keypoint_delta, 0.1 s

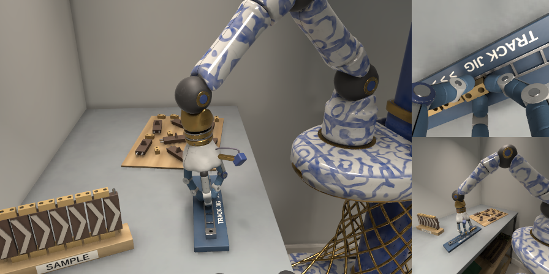R -2 491 709, 10 99 3, -82 10 -56, 14, tips 0 -16 147, 12 7 147, -13 7 147. Base. Camera 1375, 0 43 90, 100 1 0

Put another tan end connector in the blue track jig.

R500501500503499502496500497t500499500i501501500m499501500 B500500500
